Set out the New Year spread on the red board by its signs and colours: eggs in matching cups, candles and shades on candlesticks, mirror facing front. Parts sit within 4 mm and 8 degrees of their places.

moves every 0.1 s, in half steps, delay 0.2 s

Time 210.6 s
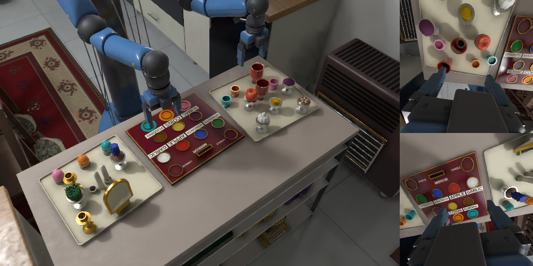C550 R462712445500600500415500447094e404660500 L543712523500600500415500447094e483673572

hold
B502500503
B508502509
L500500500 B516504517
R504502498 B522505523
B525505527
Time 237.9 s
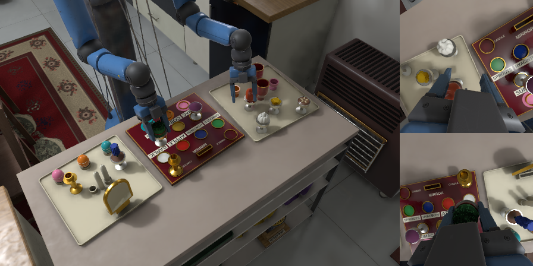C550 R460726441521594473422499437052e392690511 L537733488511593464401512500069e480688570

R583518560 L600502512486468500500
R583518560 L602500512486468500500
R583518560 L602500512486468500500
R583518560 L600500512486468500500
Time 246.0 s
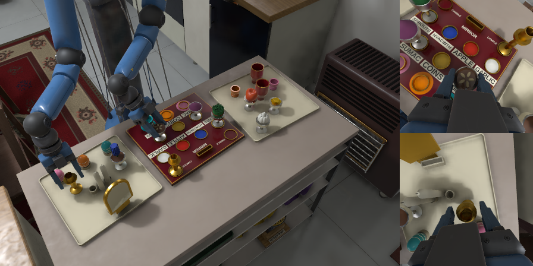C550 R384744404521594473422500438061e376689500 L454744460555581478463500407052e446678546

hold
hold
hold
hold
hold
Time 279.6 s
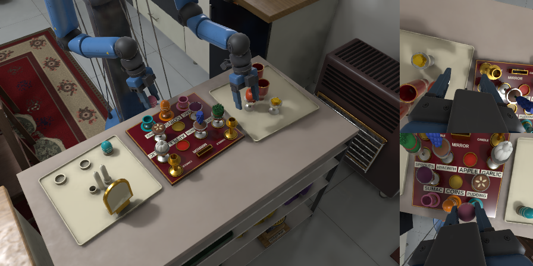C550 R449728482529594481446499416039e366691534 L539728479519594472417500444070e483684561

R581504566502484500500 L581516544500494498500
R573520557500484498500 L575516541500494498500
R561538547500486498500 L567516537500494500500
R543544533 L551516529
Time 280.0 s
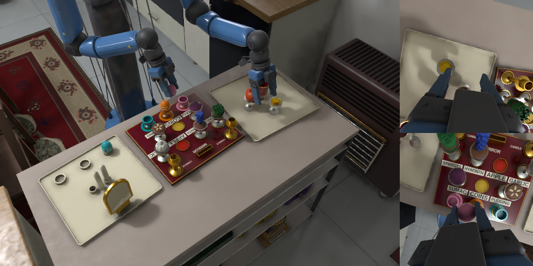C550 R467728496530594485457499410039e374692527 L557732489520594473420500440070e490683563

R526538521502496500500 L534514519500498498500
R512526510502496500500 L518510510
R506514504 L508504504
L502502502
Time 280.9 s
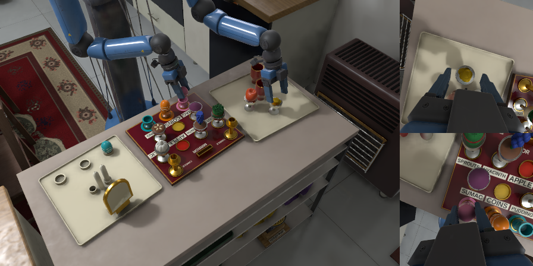C550 R475738503531594487463500407039e379693526 L568736495521594473422500438070e496681564

hold
R498506502498500498500 L500510500500498500500
R496514502496498496500 L500524502
R496518500 L500536502
R498518500500500498500 L500542500
R500516500 L500534500
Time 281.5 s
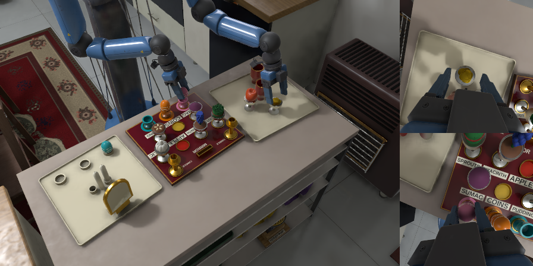C550 R475740503533593486464499407039e378693526 L568739495522594473422500437070e496681564

R500514500 L500522500
L500510500
hold
hold
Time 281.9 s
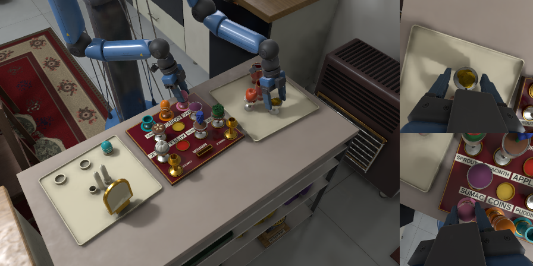C550 R475744503534593486464499407039e377693526 L568747495522594473422500437070e496680563

R500500500500500500518 L500498500500500500477
hold
hold
hold
L500500500
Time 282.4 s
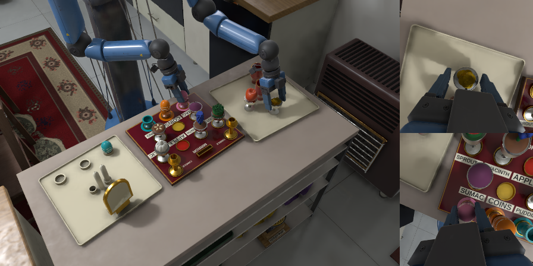C550 R475744503534593486464499407039e377693526 L568747495522594473422500437070e496680563

hold
hold
hold
R500494500 L500494500
R500486500 L500482500
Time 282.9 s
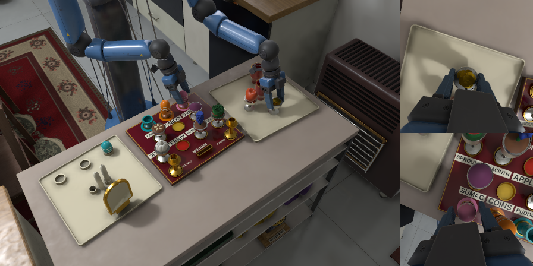C550 R475744503534593486464499407057e377693526 L568747495522594473422500437052e496680563

R498474500 L498462500
R496462500 L492442500500502500500
R486456492500502500500 L482424498500504500500
R470452475500506500500 L472412493500506500500
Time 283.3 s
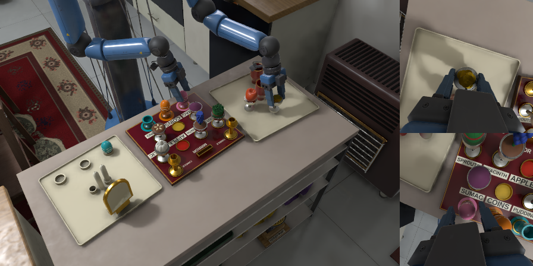C550 R475740503534593486464499407057e377693526 L568741495522594473422500437052e496681564

R453460461500510502500 L456414489500510500500
R441478453500512502500 L436430485500516502500
R437492449500514500500 L416456480500520502500
R435502449500514502500 L404478478500522500500
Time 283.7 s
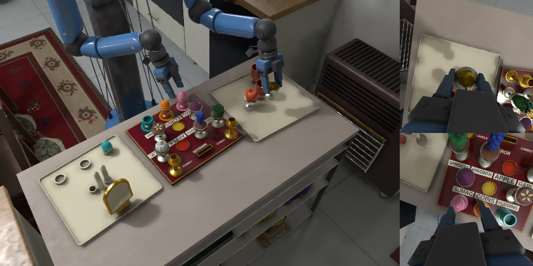C550 R467730497532593484459499409057e374692527 L560723493520594472418500442052e492682564

R435506447500514502500 L398490478500522500500
R435508447500514500500 L398492478500522500500
R435510449500514500500 L398494478500524502500
R435508447500516502500 L398496478500524502500
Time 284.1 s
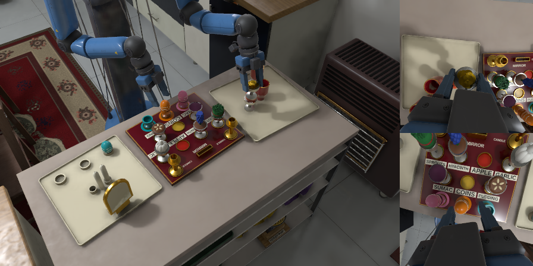C550 R453731485530594482449500414057e367692532 L539718488515594469410500457052e484686566

R437508447500516502500 L400496478500524500500
R437510447500514502500 L400498476500524500500
R437510447500514500500 L398500478500522502500
R435508449500514500500 L398498478500522502500
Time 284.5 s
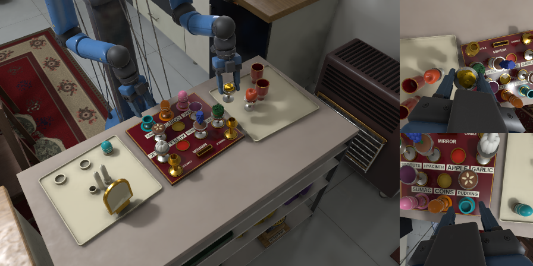C550 R438733473528594479440500420057e364691538 L516717483509594467403501474052e476688569

R435508449500514502500 L400506478500524500500
R435510447498514502500 L402518480500524500500
R435508447498514500500 L404526480498522502500
R437508449500514500500 L406534480498520502500
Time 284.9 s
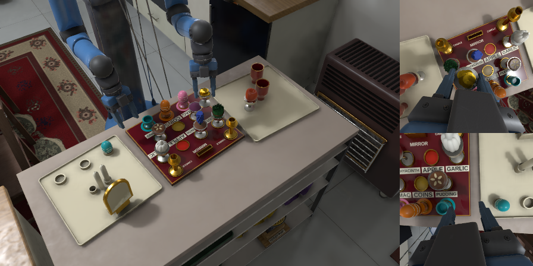C550 R424735461525594477432500427057e367691542 L494718478503594466400501492052e470689570

R443510451500512502500 L416546482500518500500
R451510457498512502500 L436560487500516500500
R461512467498510500500 L460562491500510502500
R474512479500506500500 L480552496500504502500
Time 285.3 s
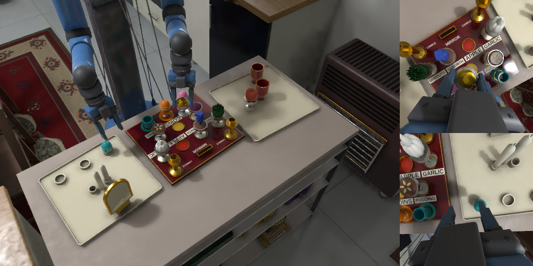C550 R411737450523594475425500434057e373691541 L474728474498594466400501507052e465690571

R486510490 L490536500500502500500
R492506494 L496520500
R496504498 L500508500
R498500498498502500500 L500502500
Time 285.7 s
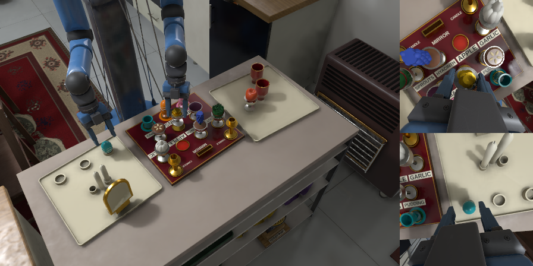C550 R406740446522594474422501437057e375692539 L470738473496594466401500510052e464690572

hold
R500500500500500500500
hold
hold
hold
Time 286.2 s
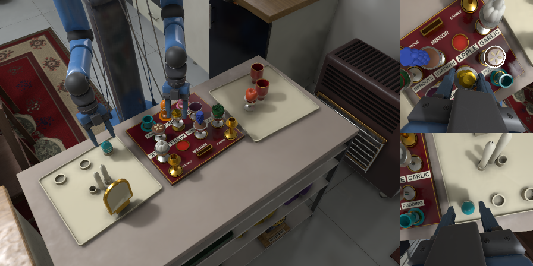C550 R405740445522594473422500437057e375692539 L470739473496594466401500510052e464690572

R498512502 L500508502498502500500
R498528502 L500516502
R498542502 L500518502
R500548502500502502500 L500516502
R500540502 L500514500
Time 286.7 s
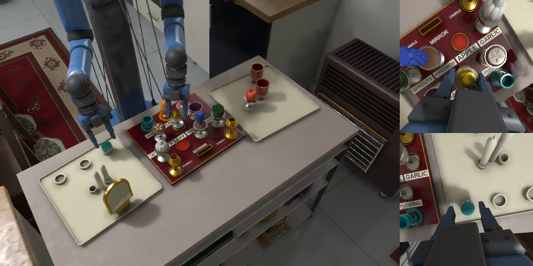C550 R405743445522594473422500437057e375692539 L470741473496594465401500511052e464690573

R500526500500500500500 L500512500
L500506500
hold
R500500500500500500478 L500500500500500500518
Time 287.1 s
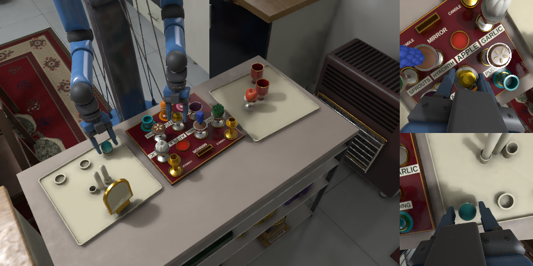C550 R405752445521594473422500438057e375692539 L470744473496594466401500511052e464690573

hold
hold
hold
hold
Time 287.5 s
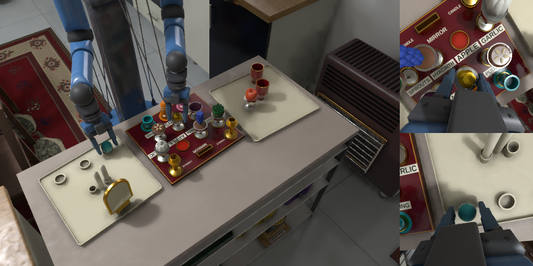C550 R405752445521594473422500438057e375692539 L470744473496594466401500511052e464690573

hold
R500498502 L500498502
R500490500500500500495 L500486502
R500482500 L502472500
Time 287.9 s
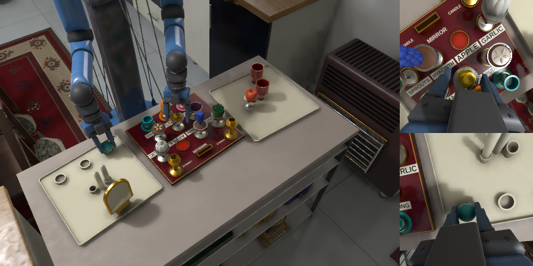C550 R405752445521594473422500438040e375692539 L470744473496594466401500511070e464690573

R500472502 L510452504
R502462504 L526438509502500500500
R514454512 L554446519
R530452525 L581460530504500500500
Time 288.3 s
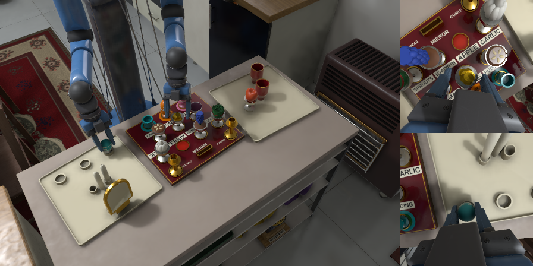C550 R405749445521594473422500438039e375692539 L471738473496594465401500511070e464690573

R545464537 L593472536506500500500
R555476543 L597480536506500498500
R557482547 L599488536504500498500
R559484547 L599494536504500498500
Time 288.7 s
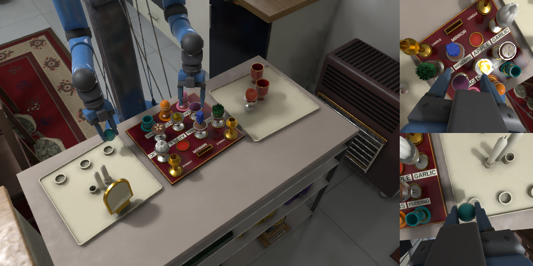C550 R409740449521594473422500438039e372691542 L484729478496595468401500511070e468690573

R559484547 L599496536506500498500
R559486549 L599498534506500500500
R557492547 L599498536506500500500
R555498545 L599498536504500498500
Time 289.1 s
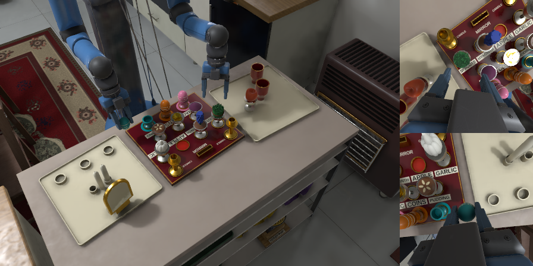C550 R424735461521594473422499438039e366690542 L509727488497596471401500512070e473689573

R549504539 L595500534504500498500
R539510533 L587504532504498498500
R528510523 L570510525504498498500
R516510512 L548516517504500498500
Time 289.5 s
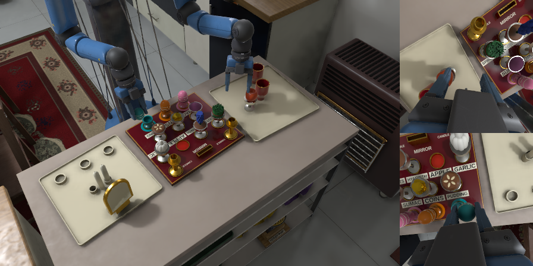C550 R436735471521594473421499438039e363691538 L531727496496597475401499512070e482687570

R508508506 L528512509
R504504504 L512508504
L504502502
R502500502 L502500502
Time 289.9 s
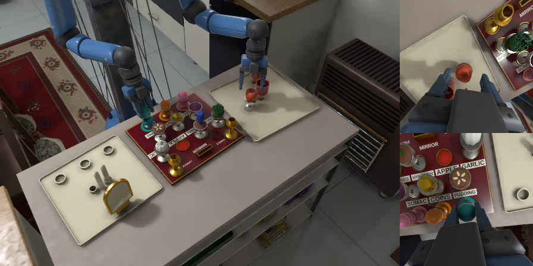C550 R440737475521594473422500438039e363691536 L542729500497597477401499512070e487685569

hold
hold
hold
R498504500498498500500 L500510500
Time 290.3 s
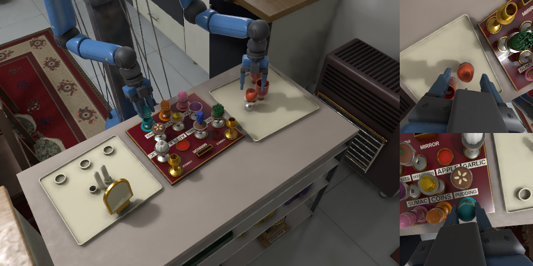C550 R441737475521594473422500438039e363691536 L543730501497597477401500511070e488685569

R498510502 L498524500
R500516502498500498500 L498542502
R500520502 L500554500
R500518500498500500500 L500554500
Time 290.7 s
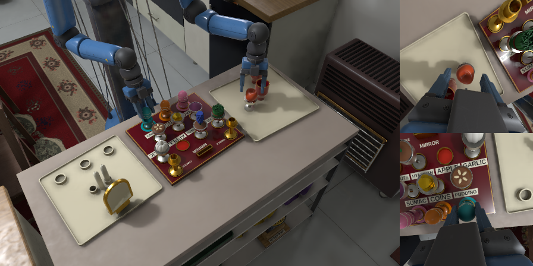C550 R441739475522594472422499437039e362691537 L543734500497597477401500511070e487685569

R500514500 L500546500
R500510500 L500534500
R498508502 L500520500
L500508502
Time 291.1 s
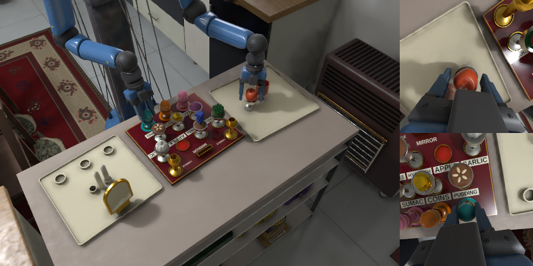C550 R441743475522593471422499437039e362690537 L543745500497597477401500511070e487686569

L500502502
hold
R502500500500500500518 L500500500502500500480
hold
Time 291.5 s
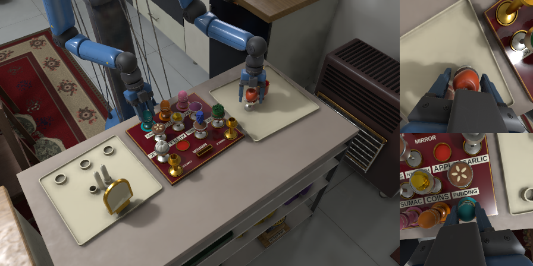C550 R440744476522593471422499437039e361690537 L543747501497597477401500511070e487686569

R500500500
hold
hold
hold
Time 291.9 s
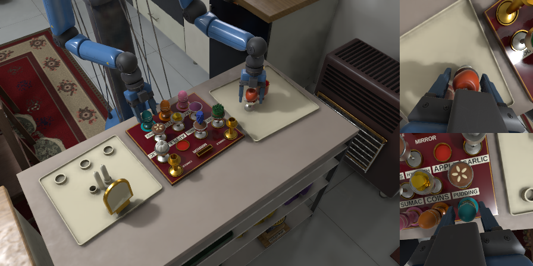C550 R441744476522593471422499437057e361690537 L543747501497597478401500511063e487686569

R500498500 L500496500
R500490500 L500486500
R500478500 L498472498
R498464498 L490454492
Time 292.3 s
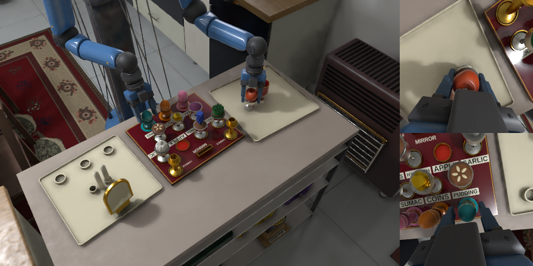C550 R441743476522593471422499437057e361690537 L543747501497598478401500511053e487686569

R496452492502504500500 L476438486500502500500
R486448476504512500500 L459430471500504500500
R477452456506518500481 L443430457500506500500
R469468439506524500500 L435432453500508500500
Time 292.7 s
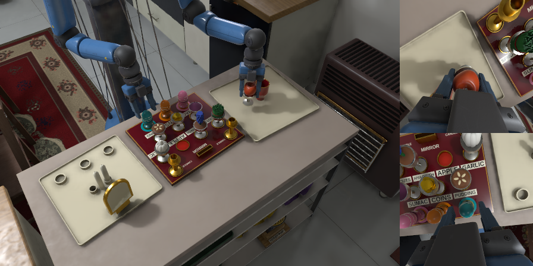C550 R440735474521594472420500439057e362691537 L539735498497597478401500512053e486686569

R465486431506528500500 L433436451500508500500
R463492429506530500500 L431442449500508500500
R465492431506530502500 L427450447500508502500
R465492431506530502500 L423462444500508502500
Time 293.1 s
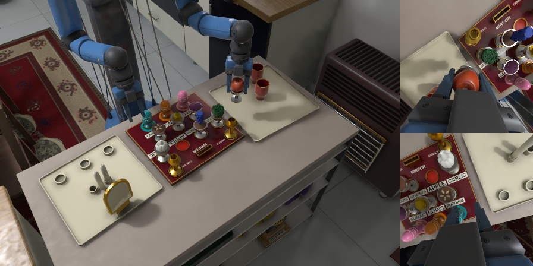C550 R433729460516595473410503456038e370692534 L525721487497598478402501518053e483685564

R463492431506530502500 L419472440500508500500
R463492431506530502500 L417478440500510500500
R465492431504530502500 L417480438498510500500
R465492431502530500500 L417488438498510502500
